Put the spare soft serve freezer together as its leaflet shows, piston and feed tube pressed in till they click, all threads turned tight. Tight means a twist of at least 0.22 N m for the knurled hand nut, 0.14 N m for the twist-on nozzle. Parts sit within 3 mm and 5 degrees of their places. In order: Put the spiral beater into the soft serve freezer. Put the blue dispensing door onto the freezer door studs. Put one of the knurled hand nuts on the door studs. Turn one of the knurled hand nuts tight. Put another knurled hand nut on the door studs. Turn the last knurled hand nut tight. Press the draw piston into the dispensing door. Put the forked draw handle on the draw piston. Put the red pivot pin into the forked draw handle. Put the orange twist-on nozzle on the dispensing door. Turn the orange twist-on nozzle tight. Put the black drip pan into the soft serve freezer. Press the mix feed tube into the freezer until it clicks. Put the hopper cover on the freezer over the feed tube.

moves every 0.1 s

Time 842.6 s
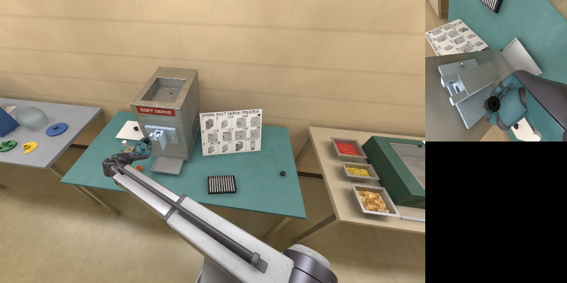C548 R411671404508487599543590508026t515523622i524563623m506564623r492529564l483531556e412648339 E513548

E559500
hold
hold
hold
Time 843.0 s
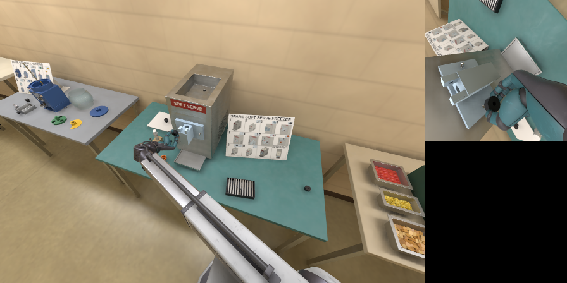C549 R445675418528487595544590499026t515523622i524563623m506564623r492529564l483531556e433652354 E521548

hold
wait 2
R503500505499499500500
R505500510498499501500
R505500511
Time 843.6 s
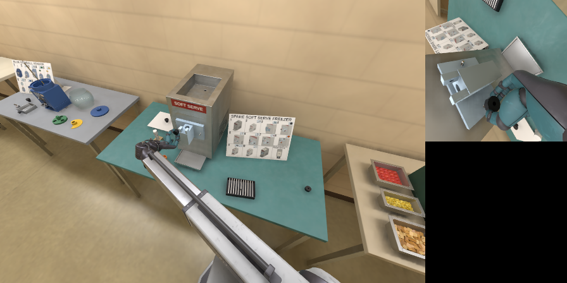C548 R455675420528489595544590497026t515523622i524563623m506564623r492529564l483531556e442652355 E521548

R505500510499499501500
R504500508
R503500507
hold
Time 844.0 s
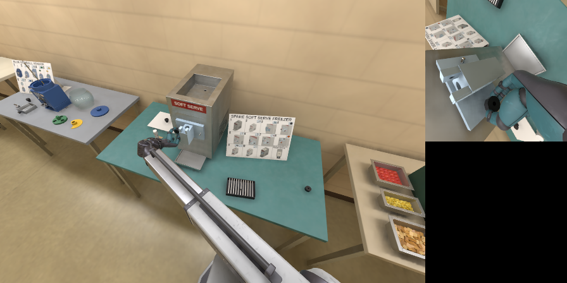C549 R448675424527490596543590498026t515523622i524563623m506564623r492529564l483531556e436652359 E521548

R502499502
hold
hold
R502500503501501499500
R502500505
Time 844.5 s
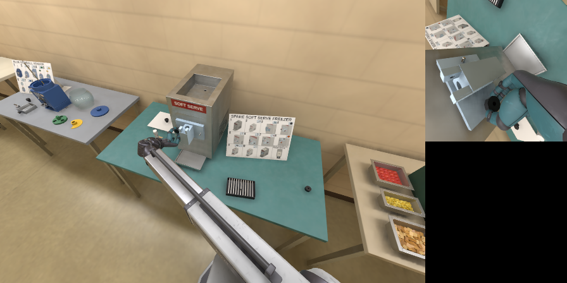C549 R448675424527489596544590498026t515523622i524563623m506564623r492529564l483531556e436652359 E521548

R502499506501501500500
R502499505501501500500
R502499504
R501499503501500500500t502519494i498490498m500488495
